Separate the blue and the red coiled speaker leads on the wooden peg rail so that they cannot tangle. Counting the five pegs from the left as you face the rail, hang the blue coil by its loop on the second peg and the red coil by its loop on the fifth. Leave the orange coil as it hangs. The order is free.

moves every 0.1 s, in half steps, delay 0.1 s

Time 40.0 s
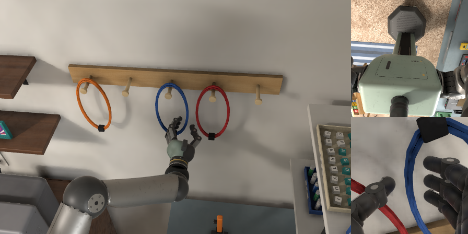C548 R499733452515499599405470514031t500475645i523524646m500524646r477524646e441678351 L361646353500600500599500486126t500576645i523426647m500426647r477426647e291629317

Rt500504500i500496500m500496500r500496500
Rt500504500i500496500m500496500r500496500
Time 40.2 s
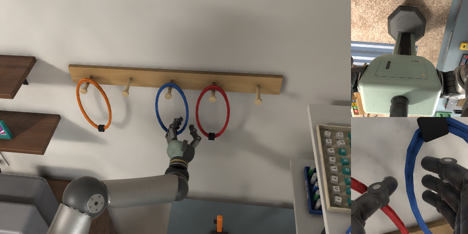C548 R499733451515499599406470514027t500477645i523521646m500521646r477521646e441678351 L361646352500600501599500486126t500576645i523426647m500426647r477426647e291629317

Rt500504500i500496500m500496500r500496500
Rt500504500i500496500m500496500r500496500
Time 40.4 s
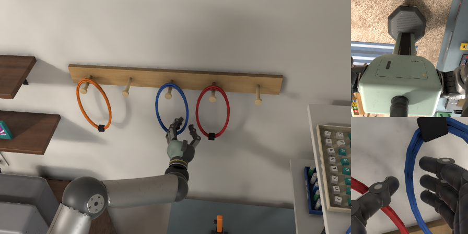C548 R499733451515499599406470514022t500479645i523519646m500519646r477519646e441678351 L361646353500600501599500486126t500576645i523426647m500426647r477426647e291629317

Rt500504500i500496500m500496500r500496500
Rt500504500i500496500m500496500r500496500
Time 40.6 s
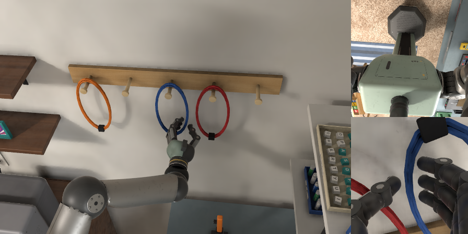C548 R498733452515499599405470514018t500481645i523517646m500517646r477517646e441678351 L361646353500600500599500486126t500576645i523426647m500426647r477426647e291629317

R497496496t500504500i500496500m500496500r500496500
Rt500504500i500496500m500496500r500496500
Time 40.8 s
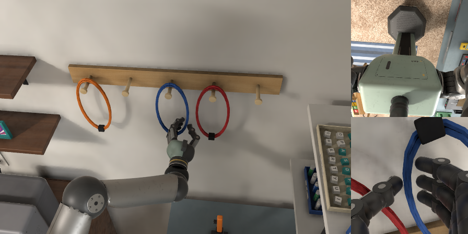C548 R498733452515499599406470514014t500483645i523515646m500515646r477515646e441678351 L361646353500600500599500486126t500576645i523426647m500426647r477426647e291629317

Rt500502500i500496500m500496500r500496500
Rt500499500i500501500m500496500r500499500
